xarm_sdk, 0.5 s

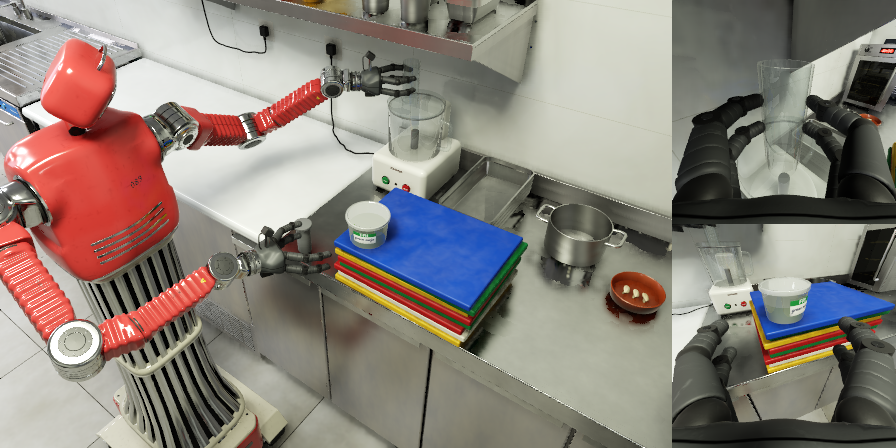R 477 251 214, 32 93 -17, 94 -33 1, 122, tips 19 -70 146, 18 69 147, -18 69 147, -18 -69 147. L 368 861 385, 74 67 -4, 67 -74 0, 46, tips 19 31 146, 18 -30 146, -18 -31 146, -18 31 146. Camera 1183 -477 1117, -50 59 -64, 78 62 -4
right.set_servo_cartesian([477.2, 251.2, 213.9, 177.8, -79.9, 73.0])
right.set_gripper_position(824)
right.move_thumb(18.7, -69.6, 146.2)
right.move_index(18.4, 68.7, 146.5)
right.move_middle(-18.4, 69.4, 146.7)
right.move_ring(-18.4, -69.2, 146.8)
left.set_servo_cartesian([367.6, 861.0, 384.7, 177.7, -87.6, 44.4])
left.set_gripper_position(309)
left.move_thumb(18.5, 31.3, 146.0)
left.move_index(18.4, -30.5, 145.9)
left.move_middle(-18.4, -30.8, 146.0)
left.move_ring(-18.4, 31.1, 146.1)

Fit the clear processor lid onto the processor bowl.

right.set_servo_cartesian([477.3, 251.4, 213.9, 177.8, -79.9, 73.0])
right.set_gripper_position(825)
right.move_thumb(18.3, -69.0, 146.3)
right.move_index(18.4, 69.6, 146.7)
right.move_middle(-18.4, 68.8, 146.6)
right.move_ring(-18.4, -68.9, 146.0)
left.set_servo_cartesian([368.2, 861.2, 384.3, 178.6, -87.7, 43.4])
left.set_gripper_position(389)
left.move_thumb(18.5, 38.6, 146.1)
left.move_index(18.4, -37.6, 146.5)
left.move_middle(-18.4, -37.8, 146.4)
left.move_ring(-18.4, 38.0, 146.5)
